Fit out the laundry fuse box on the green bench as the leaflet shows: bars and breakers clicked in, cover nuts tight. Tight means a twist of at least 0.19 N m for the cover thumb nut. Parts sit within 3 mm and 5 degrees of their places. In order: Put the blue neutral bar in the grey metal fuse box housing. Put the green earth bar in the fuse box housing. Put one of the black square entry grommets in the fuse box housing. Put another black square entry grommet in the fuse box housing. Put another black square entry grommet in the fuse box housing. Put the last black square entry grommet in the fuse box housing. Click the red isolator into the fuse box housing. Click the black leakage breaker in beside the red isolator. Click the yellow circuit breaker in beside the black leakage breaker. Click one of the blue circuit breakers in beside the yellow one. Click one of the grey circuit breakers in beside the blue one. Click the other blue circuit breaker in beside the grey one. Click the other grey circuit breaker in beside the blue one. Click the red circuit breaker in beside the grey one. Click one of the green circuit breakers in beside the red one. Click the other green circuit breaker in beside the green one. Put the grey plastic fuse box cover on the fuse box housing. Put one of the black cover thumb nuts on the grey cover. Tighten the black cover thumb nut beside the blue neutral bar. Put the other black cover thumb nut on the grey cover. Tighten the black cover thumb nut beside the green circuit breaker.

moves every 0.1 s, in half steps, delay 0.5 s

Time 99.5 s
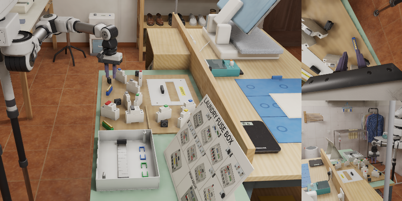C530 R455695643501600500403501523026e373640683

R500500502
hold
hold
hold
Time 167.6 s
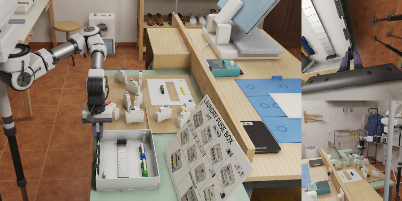C530 R455703529500600501400500491012e437632616

R500510500
R500520500
R500524500
R500520500
R500514502498500502500
R500510502
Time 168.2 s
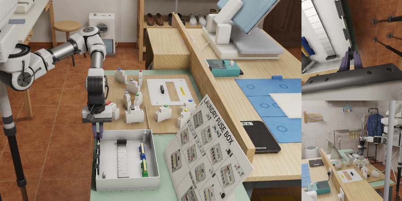C530 R455704529500600501400500491012e437632616

R500506500500500500500
hold
hold
R500502500500500500512
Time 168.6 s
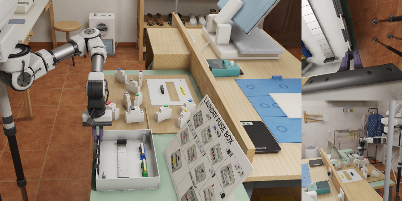C530 R455708529499600500400499491012e438635617

hold
hold
hold
hold
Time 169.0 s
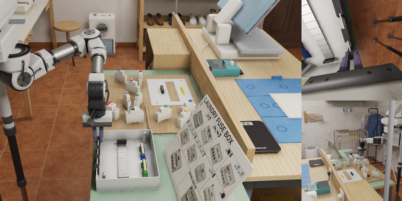C530 R454709529499600500400499491012e438635617

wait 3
R500488500
R500470500
R500438502
R501412510500502500533
R503398532500506500500e460464526
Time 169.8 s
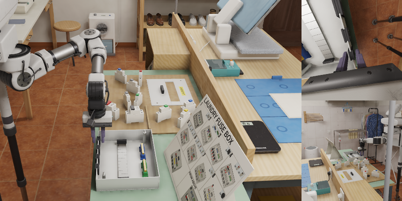C530 R454709529499600500400499491024e438635617

R506404560500514500500
R509432592500524500500
R511464616502532502500
R512486629502540502500
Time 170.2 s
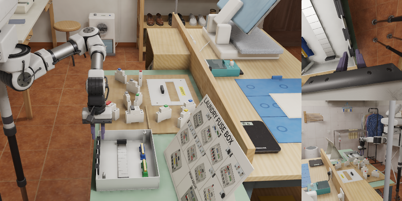C530 R455700529500600500400500491024e435629618

R512496633502546500500
R512500633502546500500
R512504629502542500500e405528539
R511516614500532500500e416504524
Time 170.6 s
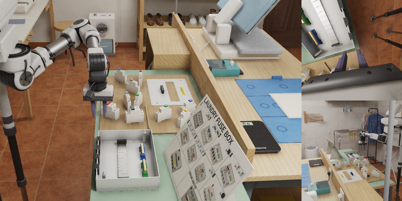C530 R456683544500600500400500504044e420628629

R509530592502522502500e435506518
R505544556502512500500
R502550526502506500500
R501536510
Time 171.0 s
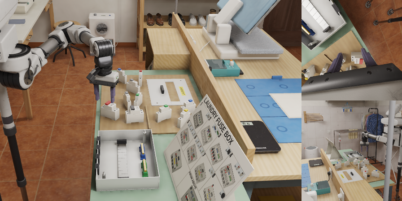C530 R458682567500600500405500531057e404635639

R500514504
hold
hold
hold
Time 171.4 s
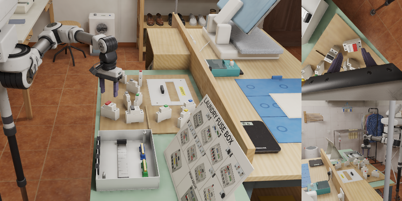C530 R460687586500600500412500547057e391638643

hold
hold
R500516498
R500534496
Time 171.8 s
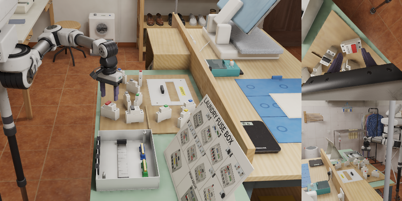C530 R460692587500600501412500548057e390640644

R500544496
R500546498
R500538500
R500526500
R500512500
R500504500
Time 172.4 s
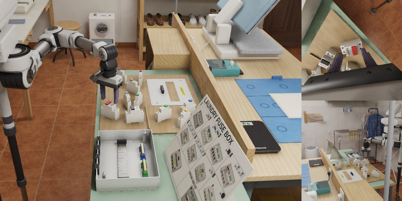C530 R460697587500600501412500548057e390643644

hold
hold
R500500500498500500460
R500500500498500500460
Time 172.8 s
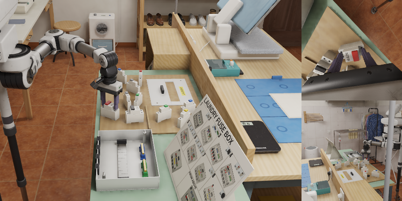C530 R460703587500600501412500548057e390646644

R500500500500500500460
hold
R500500500500500500460
R500500500500500500490
R500500500500500500490
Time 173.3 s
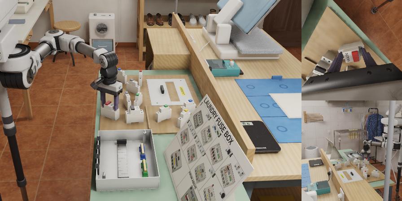C530 R460703587500600500412500548057e390646644

R500500500500500500490
hold
hold
hold
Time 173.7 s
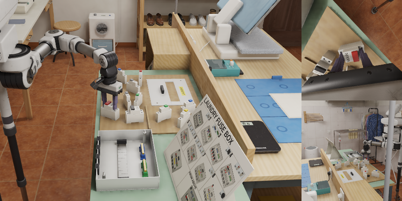C530 R460703587500600500412500548045e390646644

hold
R500488500
R500470500
R500436500
R500406498
R501394490
R506402477500496500500
R515432448500488500500
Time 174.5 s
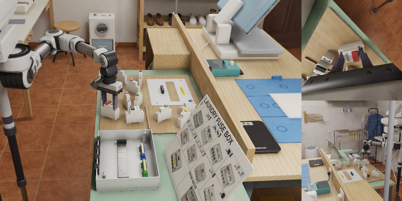C530 R460701587500600500412500548044e390645644

R527464419500480500500
R534486392500470500500
R539496378500460500500
R539498374498454500500
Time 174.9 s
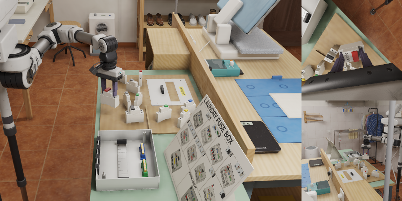C530 R460681585500600500412500547044e392634642

R539500374498454498500
R539502376498458498500
R537508382500464498500
R530530407500474498500
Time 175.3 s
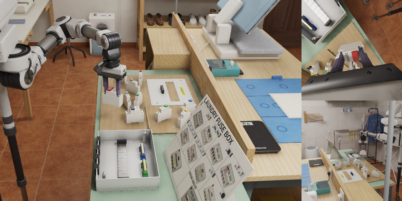C530 R467676564499600501404499527044e411625634

R522558436498484498500
R511582469
R505592489
R502582500
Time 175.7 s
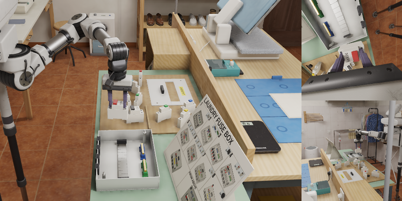C530 R474677542499600500400499500044e426619622

R500562500500500500500
R500534500
R500512502
R500500502
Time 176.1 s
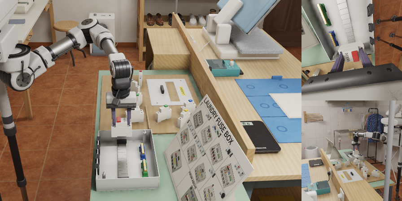C530 R478692530500600500400500490044e439623611

hold
hold
hold
hold
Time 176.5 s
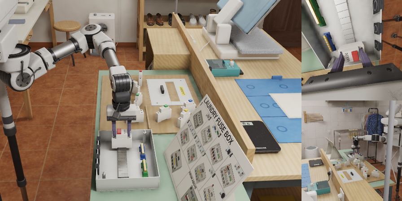C530 R478701530500600500400500490044e441628611

R500502504
R501506508
R499508508
R498508504
R500510500
R500512500
R500514500
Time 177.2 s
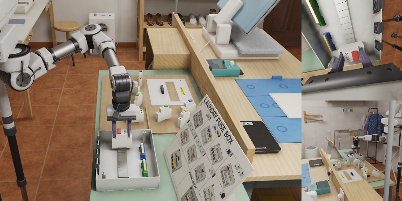C530 R478701530500600500400500490044e441628612

R500516500
R500524500
R500530500
R500530502
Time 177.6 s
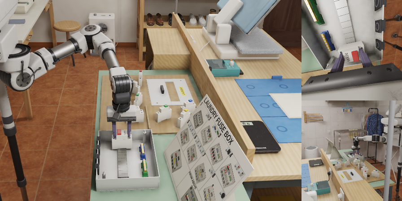C530 R478704531500600500400500490044e441629612

R500528502
R500520502
R500510502
R500500502
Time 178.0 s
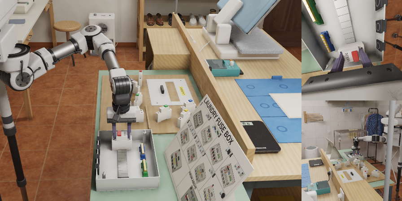C530 R478704531500600500400500490045e441629611

R500494502
R500492502
hold
hold
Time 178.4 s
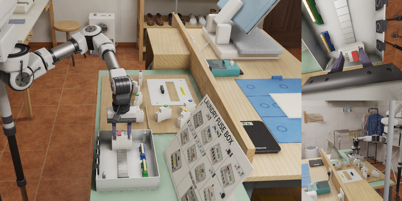C530 R478704531500600500400500490044e441629612

R500492502500500500511
hold
hold
hold
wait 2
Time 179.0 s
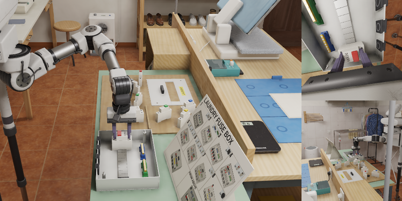C530 R478704531500600500400500490044e441629612

hold
hold
R500488500
R500472500
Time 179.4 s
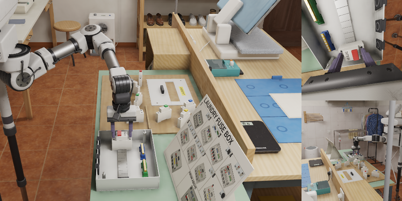C530 R478703531500600500400500490055e440628612

R501440510
R504414524500498500500
R511412553500496500500
R518428583500494500500
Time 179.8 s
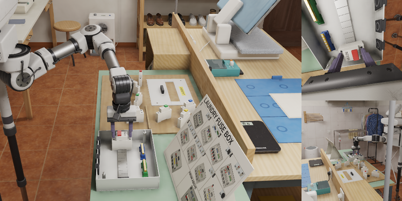C530 R478702531500600500400500490055e440628612

R522460608500492500500
R527484622500492500500
R528498626502490502500
R528502624502490500500
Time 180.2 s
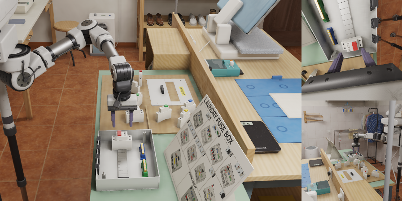C530 R479687537500600500401500489055e435621615

R522516608500492500500
R518532589500494500500
R511544555
R507548528
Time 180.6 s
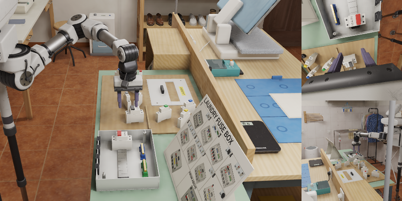C530 R484682561500600500402500483055e422621626

R503534508
hold
hold
R500500500
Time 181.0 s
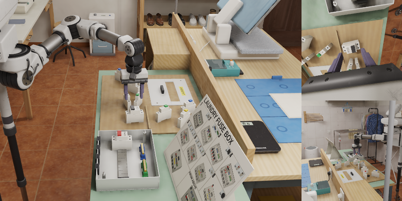C530 R488687579500600500402500478055e415626632

hold
hold
hold
R500516498
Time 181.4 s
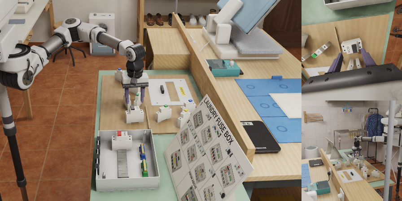C530 R488692580500600500402500478055e415628633

R500534498
R500546498
R500548498
R500538500
R500526500
R500514500
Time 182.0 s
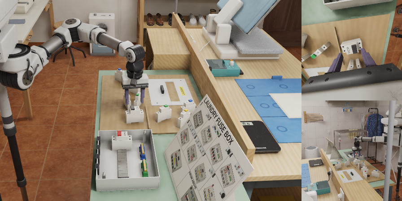C530 R488695580500600500402500478055e415630633

hold
hold
hold
R500502500
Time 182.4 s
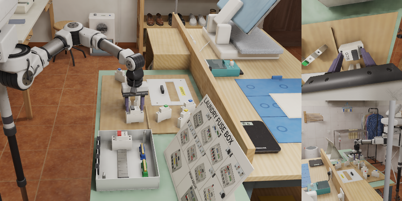C530 R488703580500600500402500478055e416633633

R500504500
R500504500
R500504498
R500504498500500500460
R500502500500500500460
R500502500500500500460
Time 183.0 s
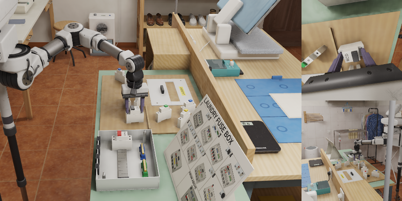C530 R488704580500600500402500478055e416634633

hold
R500502500500500500460
R500502500500500500490
R500502500500500500490
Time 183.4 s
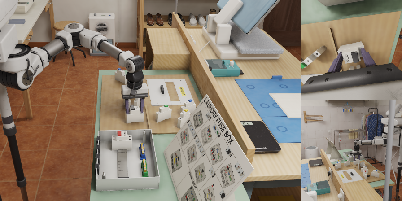C530 R488705580500600500402500478055e416634633

R500502500500500500490
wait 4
R500486500
R500464500
R500426500
R500396496
R496388482
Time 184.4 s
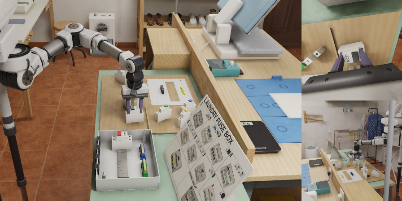C530 R488705580500600500402500478044e416634633

R492402461500502500500
R487438423500504500500
R482472389500506500500
R480492367500508500500
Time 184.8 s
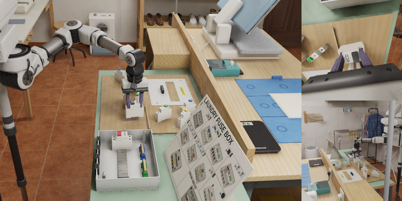C530 R488691579500600500402500478045e415628632

R477498360500510500500
R477500356500510500500e583516438
R477504360500508500500e586528432
R480522375498506500500e574526433
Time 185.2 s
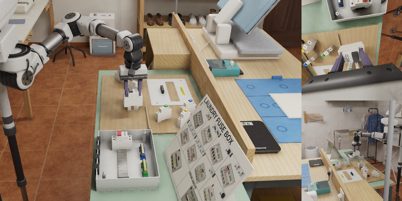C530 R486677565500600500402500481044e420620627

R483546401498506500500
R490576439
R497594472
R499592494
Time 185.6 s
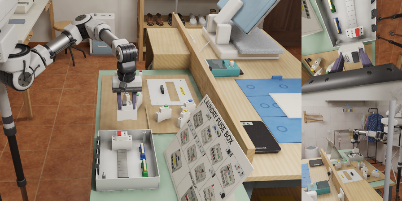C530 R481677535500600501401500487044e436621613

R500572500
R500540502
R500514500
hold
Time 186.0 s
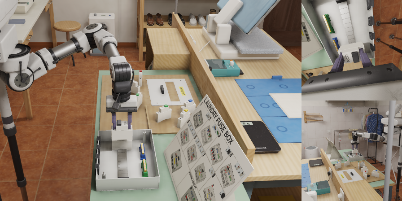C530 R479692521500600500401500490044e446627604

hold
hold
hold
hold
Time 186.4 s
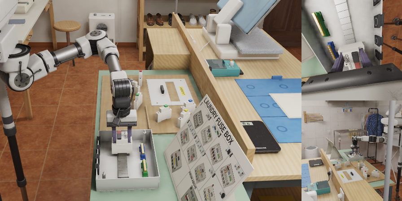C530 R479702521500600500401500490044e447632605

R501502506
R501506510
R501508508
R500508502
R500510500
R500510500
R500512500
R500516500
